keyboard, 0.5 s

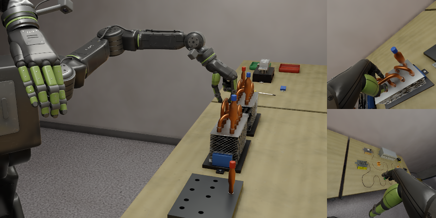R -220 230 746, 0 100 0, 59 0 -81, 96, tips 15 -12 123, 21 106 124, 4 106 125, -13 107 122, -28 104 102. L 211 406 1340, 5 100 -1, -95 5 32, 8, tips 15 -31 124, 15 -63 125, 7 -44 68, -10 -42 61, -21 -39 55. Base. Camera 610, 0 31 95, 100 0 0

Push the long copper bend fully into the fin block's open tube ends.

L> d1 r14 i1 j2 x7 thumb 0 -5 0 index 1 5 0 middle -1 -2 4 ring 0 2 6 little 0 0 3
